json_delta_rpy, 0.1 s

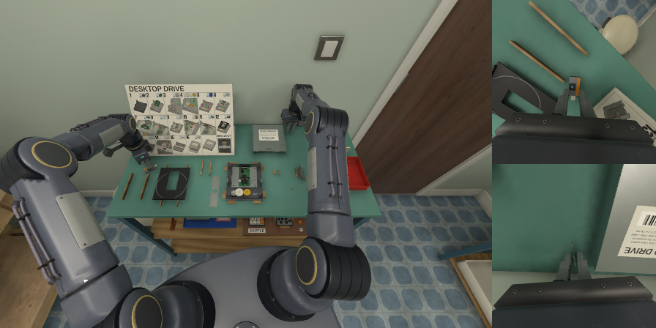R 680 -411 21, 14 -1 -99, 11 99 0, 12. L 621 253 39, 0 1 -100, 94 34 0, 19. Base. Head -15 54. Camera 45 -19 725, 56 -15 -82, -26 -97 0

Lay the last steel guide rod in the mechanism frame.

{"right": {"position": {"x": 0.2, "y": 0.1, "z": -1.4}}}
